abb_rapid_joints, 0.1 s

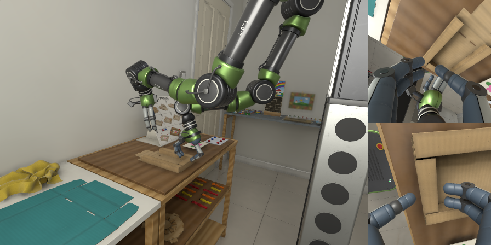R joints -34 13 69 17 -108 34, 421 33 829, 16 1 -99, 99 4 16, 39, tips 0 -29 130, 12 27 130, -12 28 130. L joints -4 17 87 33 -92 135, 542 128 974, -28 -1 -96, 51 -85 -14, 16, tips 0 17 145, 12 -16 147, -12 -16 146. Torso joints 764. Base. Camera -34 796 1195, 52 -83 -22, -84 -54 6
T_ROB_R: MoveAbsJ [-34.4,12.7,69.1,16.6,-107.7,33.6], vmax, fine, tool0;
T_ROB_R: g_MoveTo 39.4;
T_ROB_R: Set_thumb [0.0,-28.9,129.5];
T_ROB_R: Set_index [11.5,27.4,130.3];
T_ROB_R: Set_middle [-11.5,27.9,130.5];
T_ROB_L: MoveAbsJ [-3.6,16.8,86.5,33.1,-92.5,135.3], vmax, fine, tool0;
T_ROB_L: g_MoveTo 16.3;
T_ROB_L: Set_thumb [0.0,17.4,145.2];
T_ROB_L: Set_index [11.5,-16.3,146.7];
T_ROB_L: Set_middle [-11.5,-15.6,146.4];
Set_torso [763.5];
Set_base [0.0,0.0,0.0];

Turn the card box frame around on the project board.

T_ROB_R: MoveAbsJ [-34.3,13.8,64.5,16.3,-104.4,32.5], vmax, fine, tool0;
T_ROB_R: Set_thumb [0.0,-28.8,129.6];
T_ROB_R: Set_index [11.5,27.2,130.4];
T_ROB_R: Set_middle [-11.5,27.1,130.7];
T_ROB_L: g_MoveTo 16.8;
T_ROB_L: Set_thumb [0.0,17.0,145.2];
T_ROB_L: Set_index [11.5,-16.6,146.3];
T_ROB_L: Set_middle [-11.5,-15.5,146.3];
